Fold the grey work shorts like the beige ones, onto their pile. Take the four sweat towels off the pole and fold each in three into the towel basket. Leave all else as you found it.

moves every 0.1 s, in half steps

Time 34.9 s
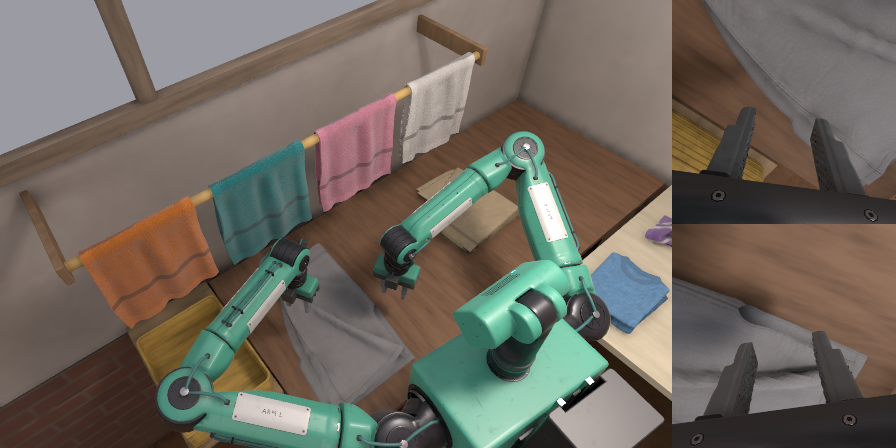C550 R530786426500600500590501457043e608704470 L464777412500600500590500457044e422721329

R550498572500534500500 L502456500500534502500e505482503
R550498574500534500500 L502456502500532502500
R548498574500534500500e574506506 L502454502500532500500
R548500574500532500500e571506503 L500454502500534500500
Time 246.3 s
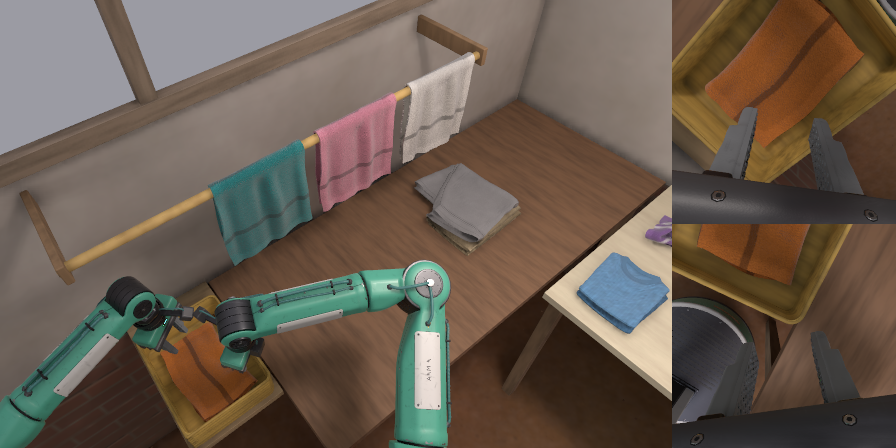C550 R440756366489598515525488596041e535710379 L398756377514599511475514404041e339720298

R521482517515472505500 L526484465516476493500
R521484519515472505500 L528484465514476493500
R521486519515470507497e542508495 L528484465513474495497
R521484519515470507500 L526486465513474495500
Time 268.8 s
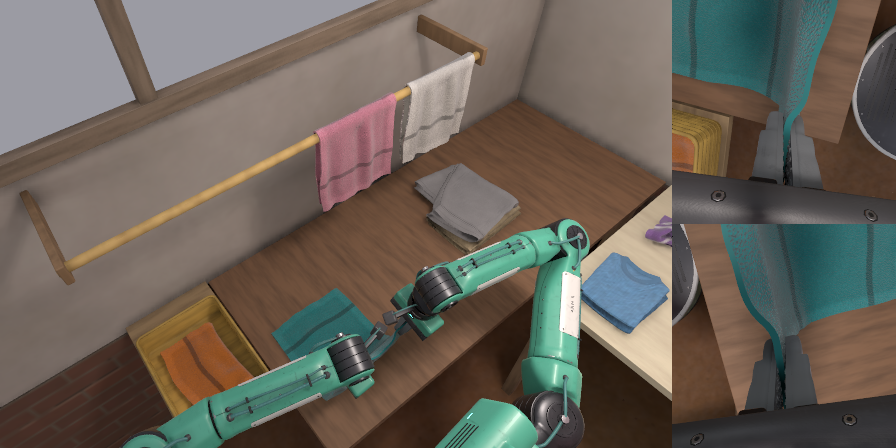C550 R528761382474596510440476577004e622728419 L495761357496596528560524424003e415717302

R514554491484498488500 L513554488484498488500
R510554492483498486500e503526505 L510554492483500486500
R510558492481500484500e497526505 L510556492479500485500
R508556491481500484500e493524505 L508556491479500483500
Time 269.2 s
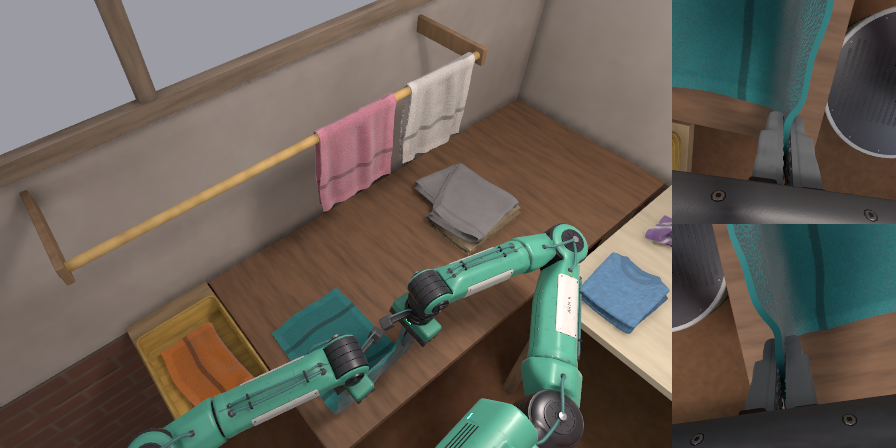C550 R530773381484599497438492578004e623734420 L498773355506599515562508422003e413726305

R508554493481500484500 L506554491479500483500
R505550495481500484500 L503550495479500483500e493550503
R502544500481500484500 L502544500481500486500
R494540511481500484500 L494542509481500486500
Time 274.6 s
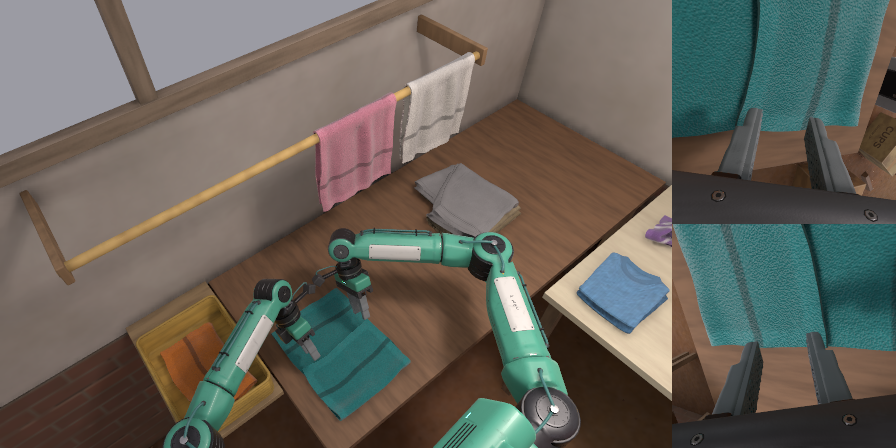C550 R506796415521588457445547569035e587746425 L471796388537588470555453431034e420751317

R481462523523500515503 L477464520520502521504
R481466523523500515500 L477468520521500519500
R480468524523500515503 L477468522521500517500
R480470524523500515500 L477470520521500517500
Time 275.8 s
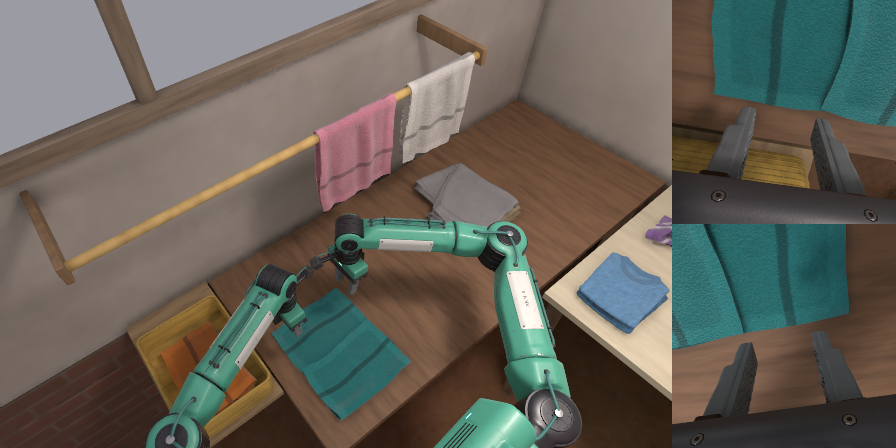C550 R496782429495600496438500579044e592736425 L459783400506600505562500422044e418735313

L501498496
R500502498 L501500496
R500510498 L500510498
R500522498 L498522498
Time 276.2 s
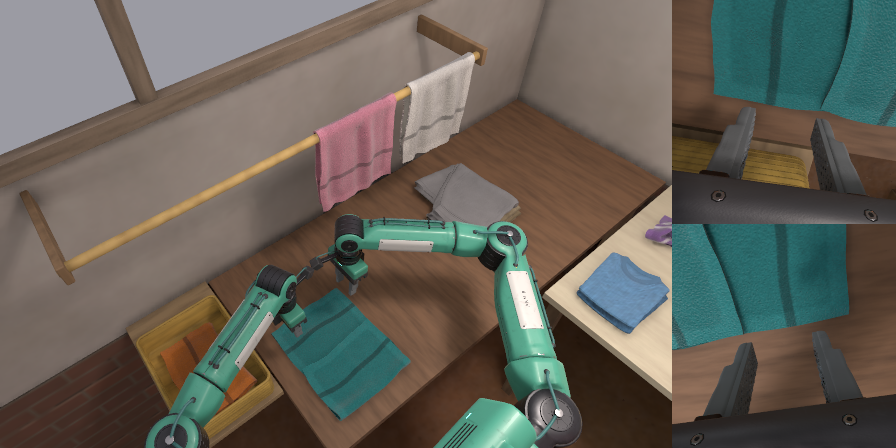C550 R496784429495600496438500579044e592737425 L459783399506600505562500422044e418735313

R498536500500500498500 L496536499498500502500
R496546501498500498500 L495544503498500502497
R493548503498502498500 L492548507498500500500
R493546505498502498497 L491546506
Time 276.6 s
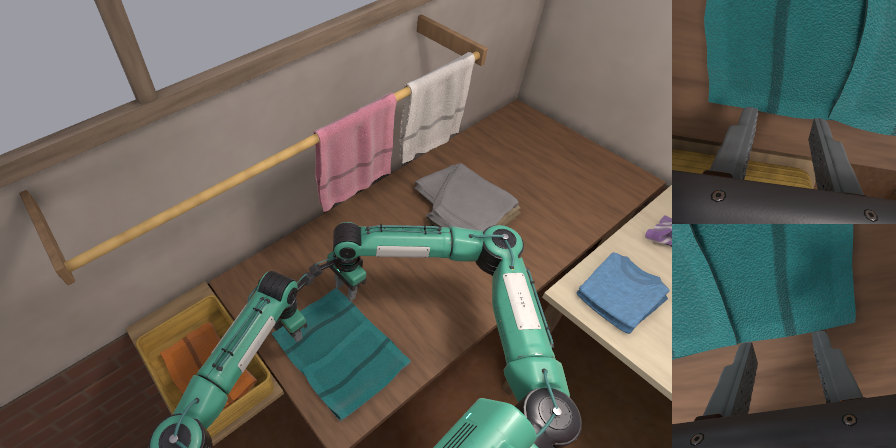C550 R495793430496600495439502579044e590741425 L458793400506600503562499422041e418740314

R492542507 L488540508498500500500
R492538509 L488538510
R490534510500502498500e480514500 L485534511498500500500
R487530512e478512499 L485532513
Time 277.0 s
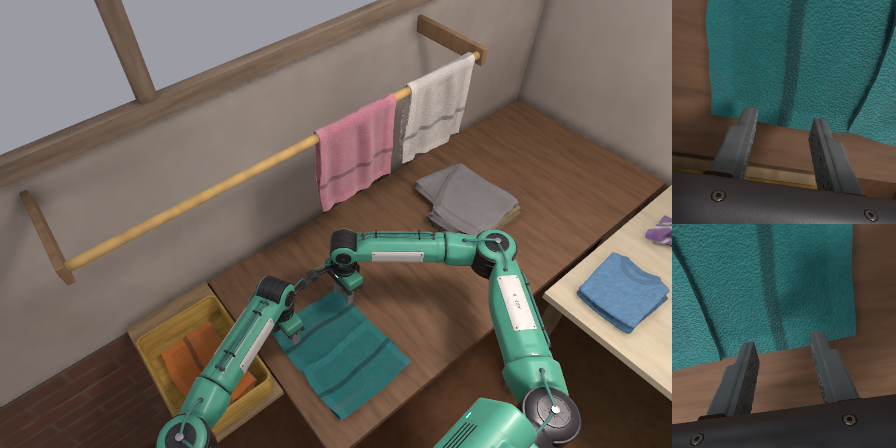C550 R493802432498600494439503579041e588745425 L456801403506600501562497422041e419745316

R482526517498502498500e465510499 L482526519498498500500
R479522524495500497500 L478522526497498497500
R474518533495500497500 L474518533495500495500
R474518535495500495500 L472518535495500495500
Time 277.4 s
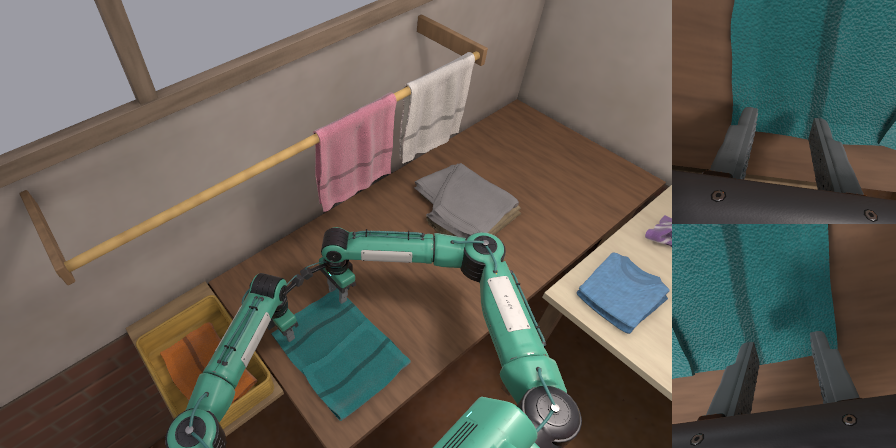C550 R489807437500600491440507580041e581747425 L451807409508600498563493422041e423748320

R478520526 L478520528497500497500
R486524516498500498500 L488524516497500497500
R494524507 L495522505
R498522500 L500520500
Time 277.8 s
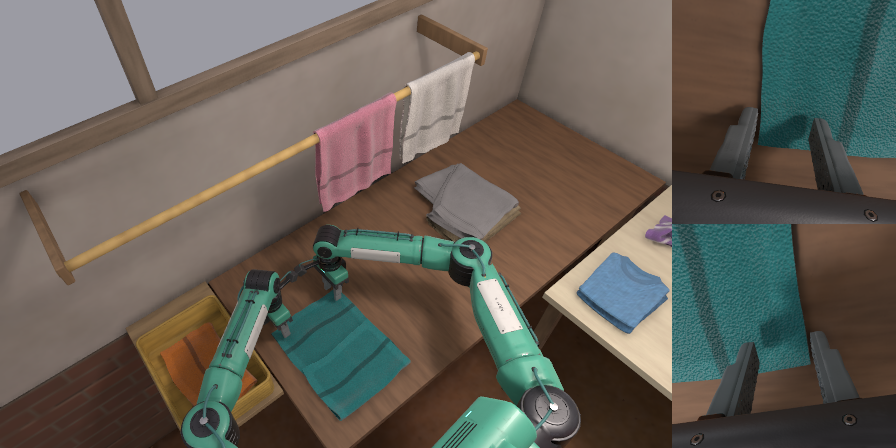C550 R485812442502599489440510579041e574750424 L448812413511599495562489422041e428752324

R500512498500500500500 L498512498
hold
hold
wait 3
R501500496 L501500496
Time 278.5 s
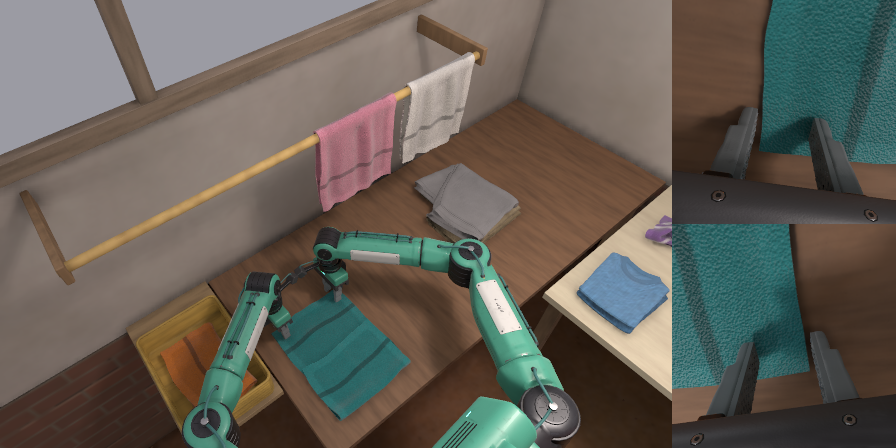C550 R485814442502599489440511579041e574751423 L448814413511599495562490423041e428753324

R501504496 L501504496
R501506496 L500506498
R500506498 L500504498
R501504496 L503504497
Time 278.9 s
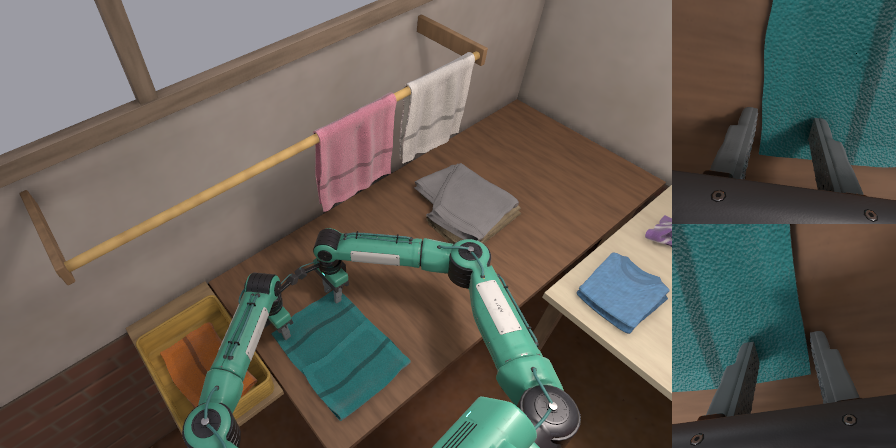C550 R486815442502599489440511579041e574752423 L448815413511599495562490423041e428753324

R501504496 L501504496
R501506496500500500497 L500504498
R500506498 L500504498500500500497
R500508498
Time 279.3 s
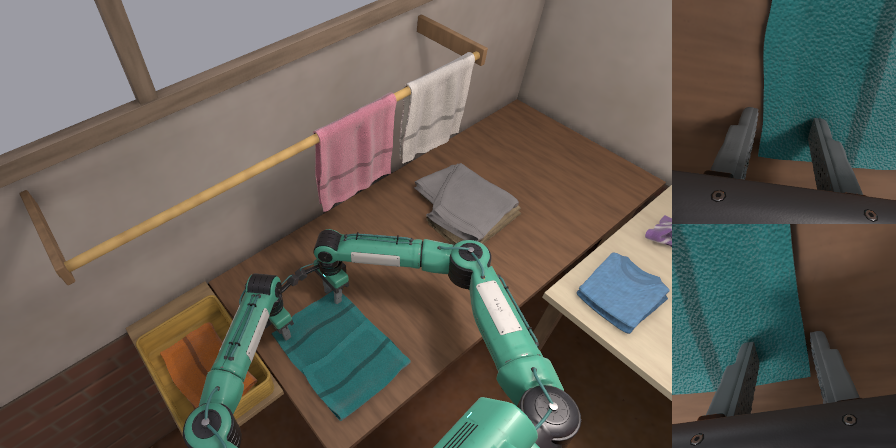C550 R486816441502599489440510579040e574752423 L448816413510599495562490423038e428754324

R500508498500500500496 L500506498
R501506496498500500510
R501506496498500500496 L501504496500500500494
R500506498 L503504495
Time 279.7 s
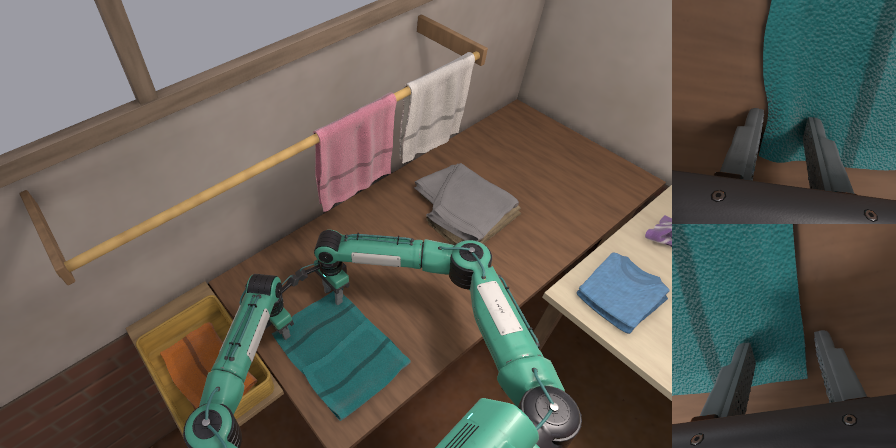C550 R486816441501599489440509579036e575753423 L448816413510599496562491422032e428754324

R504506493498500498492 L503504495498500500494
R506504489498500498492 L506504491
R506504489498500500490 L506502491500500498493
R506504489 L506502489
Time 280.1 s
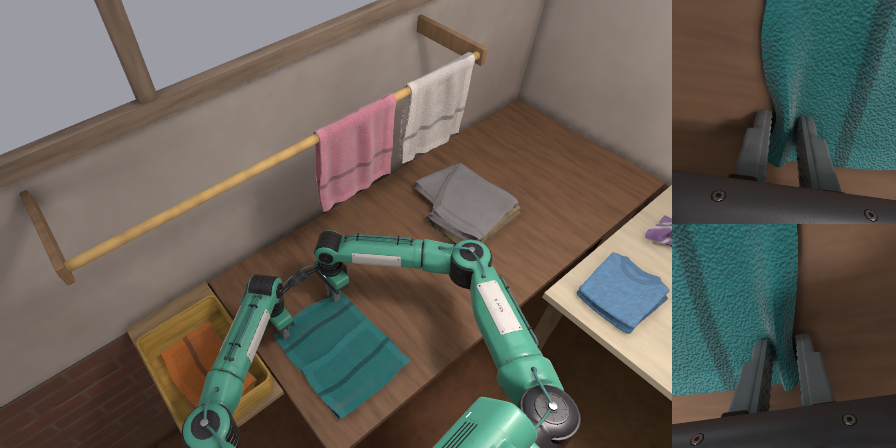C550 R486816441502599489440510579019e575753424 L448816412510599496563490423019e427754323

R504502491498500500496 L506502491500500500495
R504504491 L506502491
R504504493500500500494 L506502493498500500495
R506504493 L506502493
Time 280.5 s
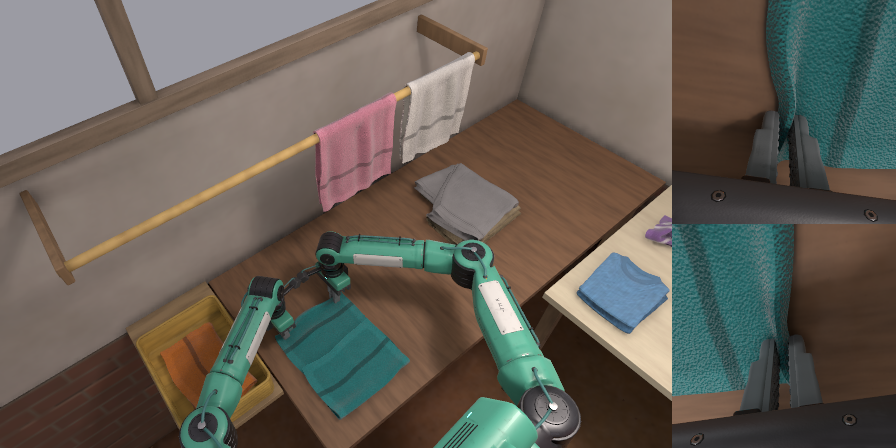C550 R487816439502599488440510579008e576753424 L449816411510599495563490423009e426754322

R506504493500500500495 L506502493500500500495
R506504491 L506502491
R506504493 L506504493
R503504495
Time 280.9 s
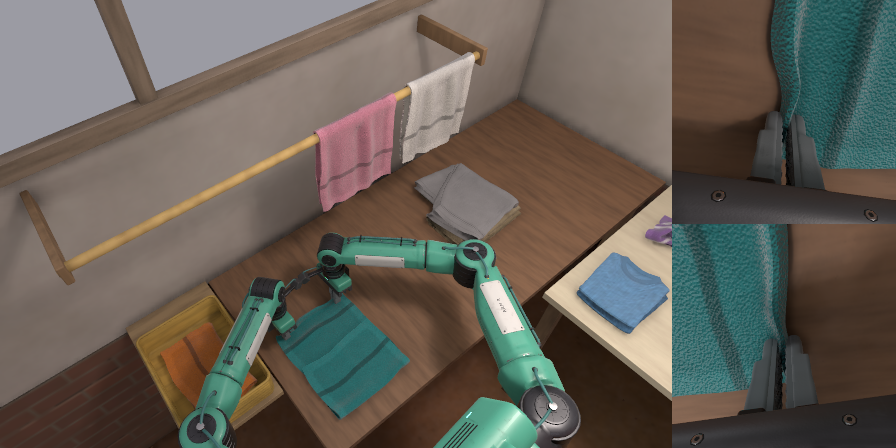C550 R488816438502599489440510579004e578753424 L450816410510599495563490423005e425754322

hold
hold
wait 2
R501496496503500503500 L503496497506502501500
R501486496509500508500 L503486495511504504500
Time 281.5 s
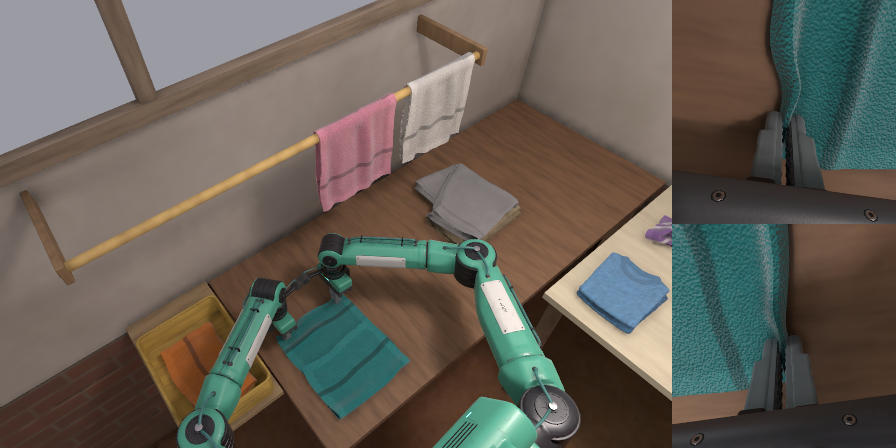C550 R488816438501600490440508580004e578753424 L451815410509600498562493422005e425754321

R501474494516498514500 L504474493516504510500
R504462493519498516500 L506462491522504513500
R504456489521500519500 L508458490524502513500
R507454487520500521500 L509458488524502513500
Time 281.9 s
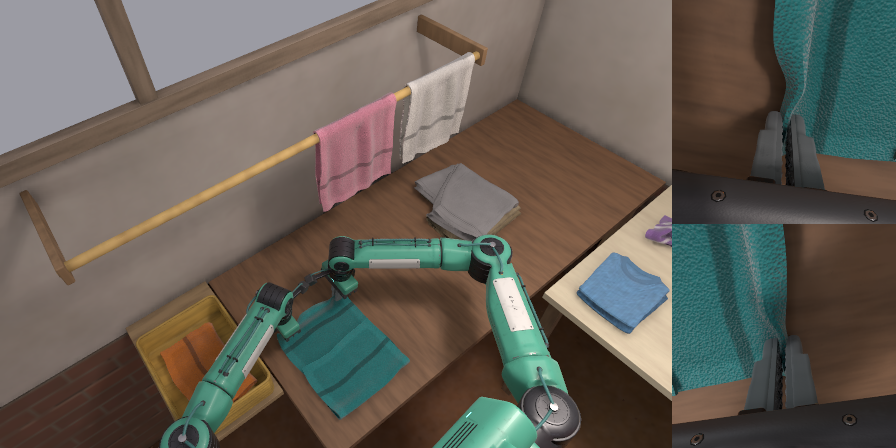C550 R489808437488599504440490579004e587750425 L452808408500599513560510421004e419750316

R512454484520498521500 L512458484524502513500
R516456481518498520500 L517456477524502513500
R520456476518498520500 L520454472524500511500
R521456470518498520500 L523458468524500511500
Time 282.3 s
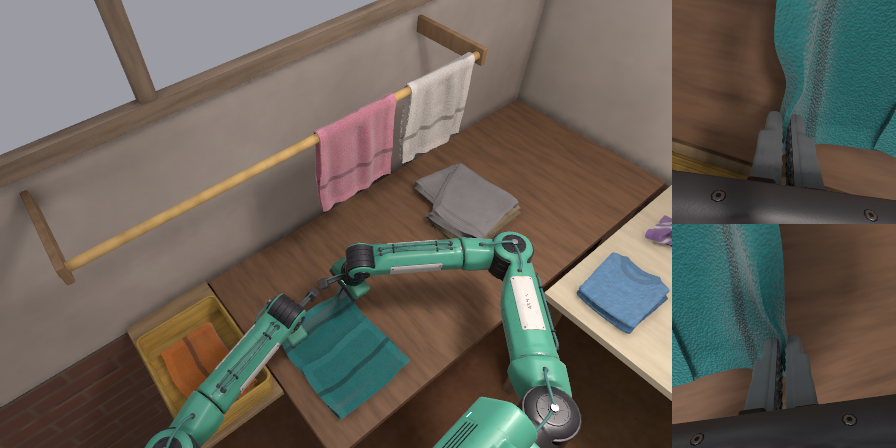C550 R492799432473595517442470575004e599747425 L456799404490595530558530424004e413745309

R523462468517498518500 L524464466522500511500
R526470467515498515500 L526472465520500510500e485482476
R530478464510496512500e544494493 L528478463515502507500e491484484
R531480460506496509500 L531480460510502502500e493488486
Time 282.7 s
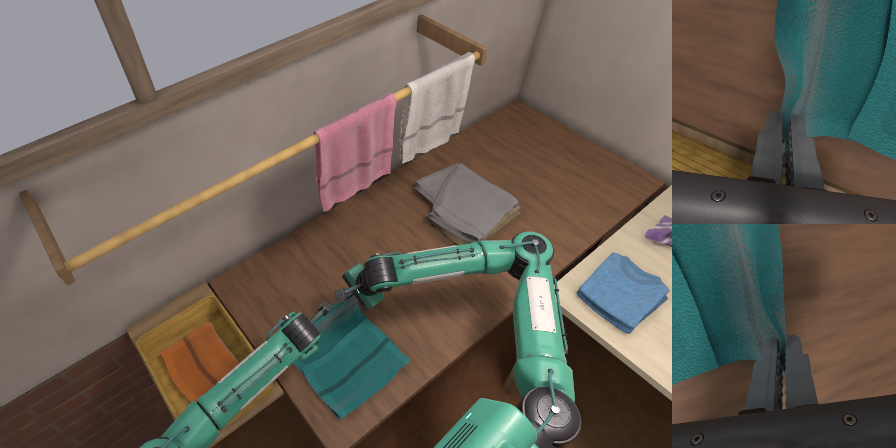C550 R498793425463589525444457571004e610746424 L462793396485589542555543429004e410741303

R533480458505498507500 L534480456508502502500
R534484456505498507500 L534484454508500502500
R536488455505498507500 L534488454510500502500
R536492455503496507500 L534492454508502502500
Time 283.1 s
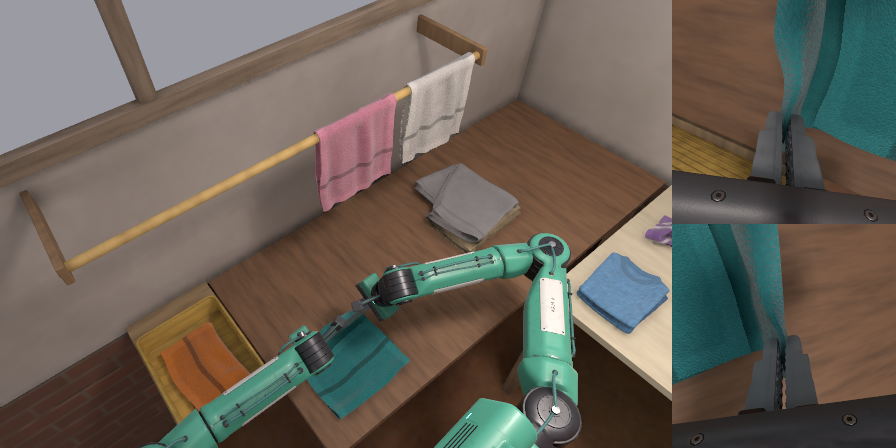C550 R506790416458586527446452569004e619745422 L469790387484586548554549431004e408739301

R534498454499496504500 L534498454504502499500
R534506456494498501500 L536506455499502494500
R534514456492498498500 L534514454495502493500
R534518456492498498500 L535518452495500493500e497510497
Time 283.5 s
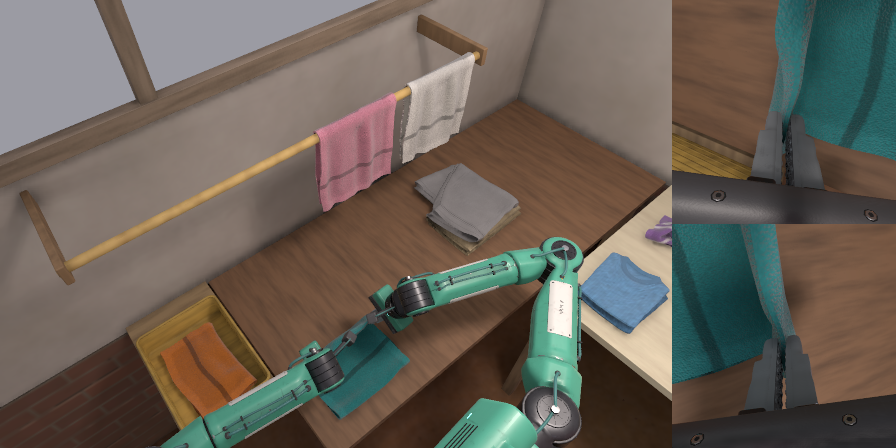C550 R513792407457587523445454569004e626747419 L477792378488587548555546430004e407740300

R534522454490496498500 L535524452496500491500e498512498
R534526456490496498500 L534526454496502491500
R532530458491498496500 L532530458494502491500
R531532460489498494500 L531532460492502490500
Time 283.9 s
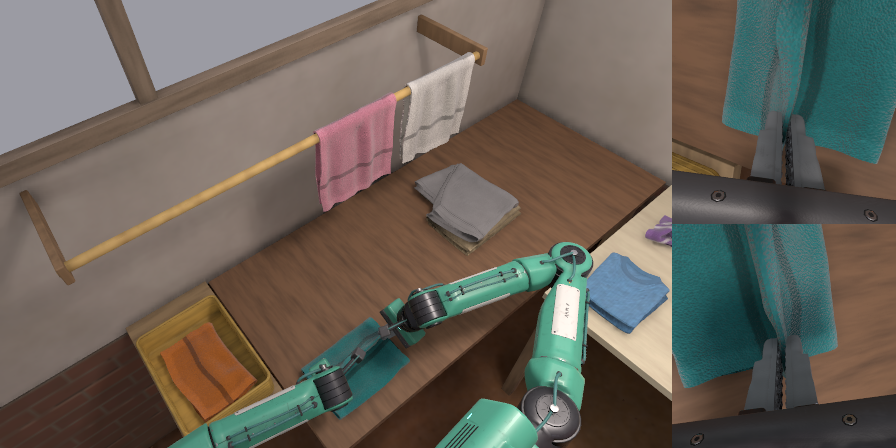C550 R520798398458589516442460571004e632749417 L484798369494589545557540428004e407744299

R528536463489498494500e513502495 L528534463492500490500
R528538465489500494500e511506494 L526538465492500490500e500522502
R522532474491500494500 L520534472493502492500e498522498
R516524481493500494500 L515524479493502494500e502524500
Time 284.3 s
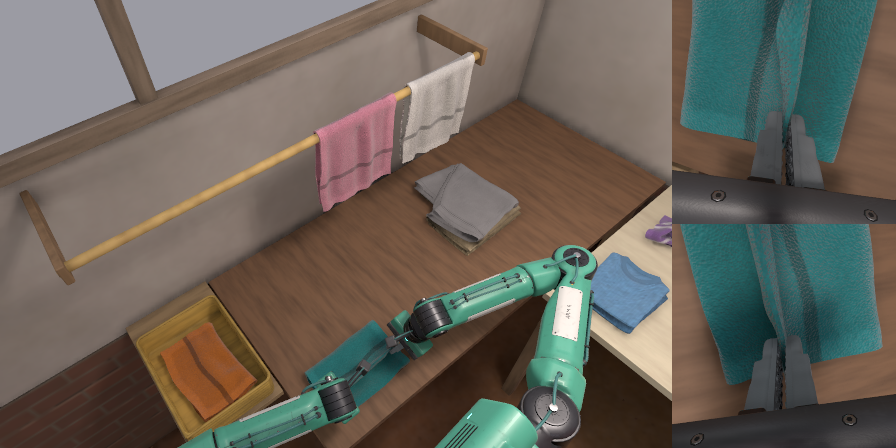C550 R526806392462592509441468574004e635750416 L489806363500592540559532426004e407749299

R508514490 L507514487e502520500
R501504494 Le502506500
L500500498
hold
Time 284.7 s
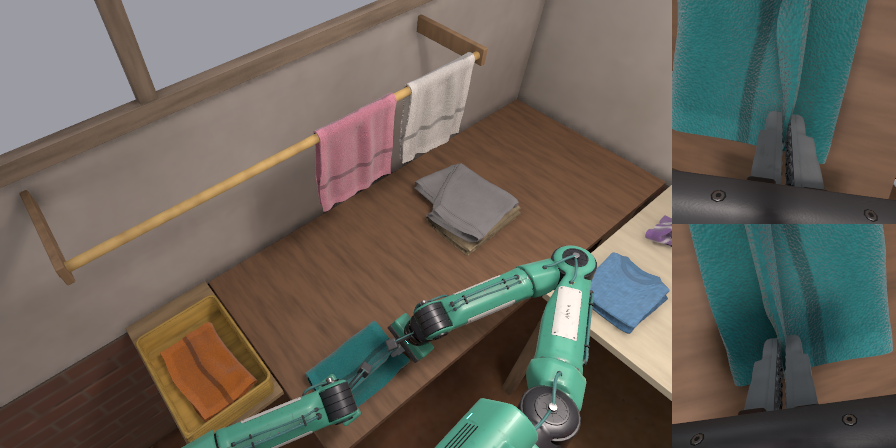C550 R526807391463592509440469574004e635751416 L490807362500592538559531425004e407751300

hold
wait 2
R500502498 L500502498500498500500
R503506497498498500500 L501508496
R503510497 L501510496
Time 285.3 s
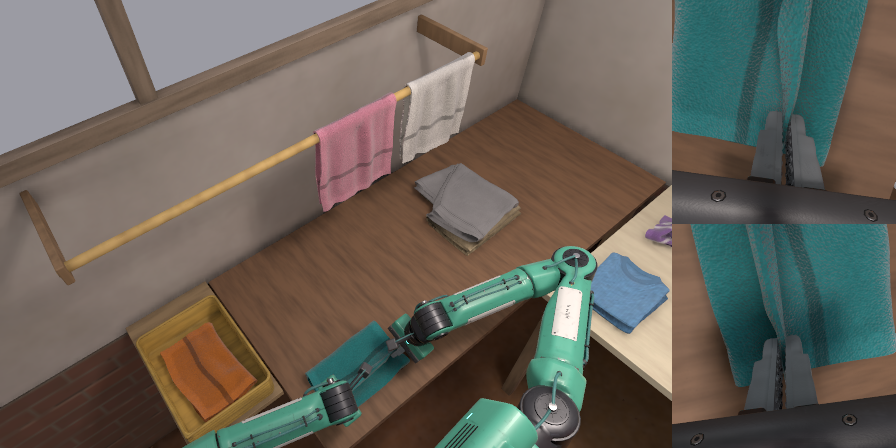C550 R526808391462592507440470574004e635751416 L490808362500592538560531426004e407752300

R501510496500500500526 L502510498500498498525
hold
R500500498 L500502498500500500500
hold
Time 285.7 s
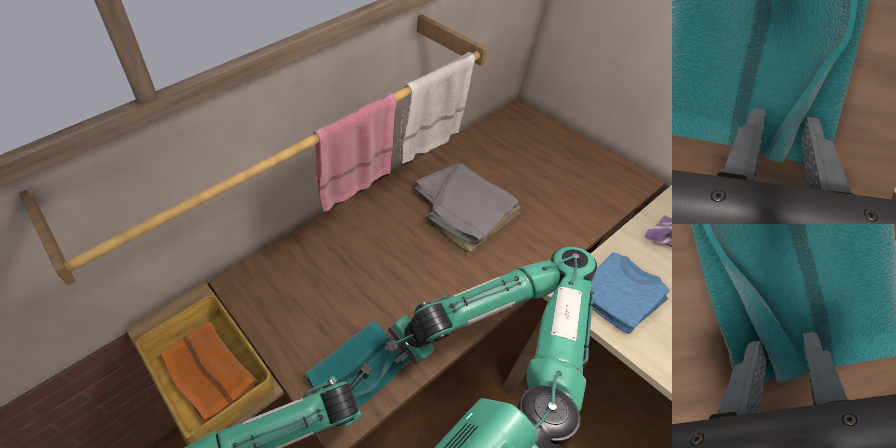C550 R526809391463592508440469574030e635752415 L490810362500592539560531426029e408753300

hold
hold
R500498498500500500515 L501498496500500500516
R504496493498500498500 L504496493498500500500
R506494489 L506494489496500499500
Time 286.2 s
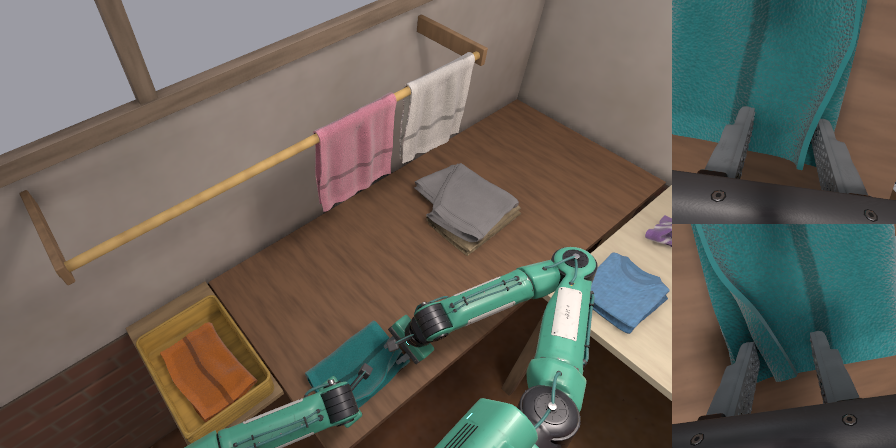C550 R527809391463593507440470574045e635752415 L490809362500593538560530426045e408753300

R507494485499500496500 L507494487496500499500
R509494486497502495500 L509492486494498499500
R510490484496502491500 L512490484493498496500
R512486482494500489500 L512486482489500496500
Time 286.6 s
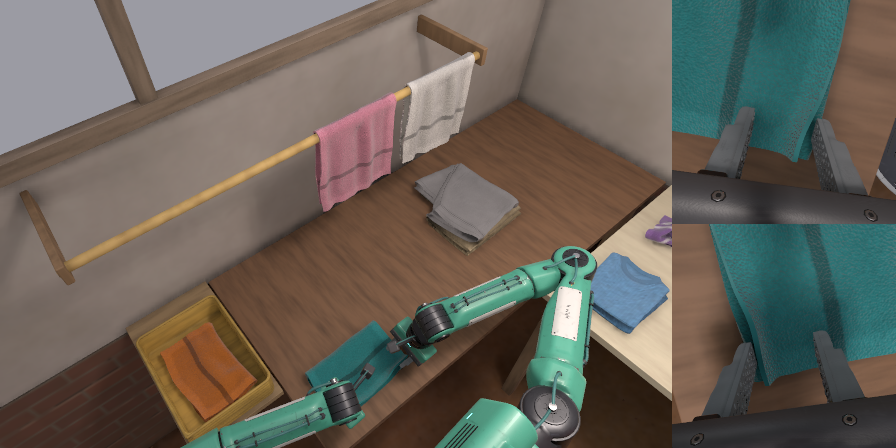C550 R529808388467594506439474575045e634751416 L492808359501594534561526425045e408752301

R510482480492500488500 L512484480487500495500
R512484482492500488500 L512484482487500495500
R507490487495500493500 L507490487491500496500
hold
